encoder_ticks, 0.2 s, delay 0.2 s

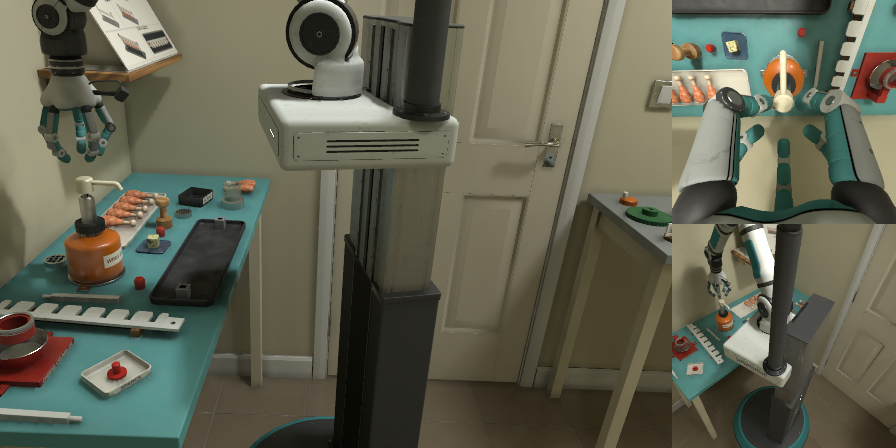R joints 19 27 114 0 38 -41, 516 -153 279, 0 0 -100, 93 38 0, 54, tips 0 -35 147, 33 -11 147, 20 28 146, -21 28 147, -33 -11 147. Torso joints 911. Base. Camera 272 965 591, -23 -89 -40, -97 23 5
2260,2360,3348,2048,2481,1585,54,0,-35,147,33,-11,147,20,28,146,-21,28,147,-33,-11,147,911,0,0,2048

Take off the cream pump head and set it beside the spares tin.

2261,2413,3343,2048,2432,1584,54,0,-36,147,34,-11,147,20,29,147,-21,29,147,-33,-11,146,911,0,0,2048
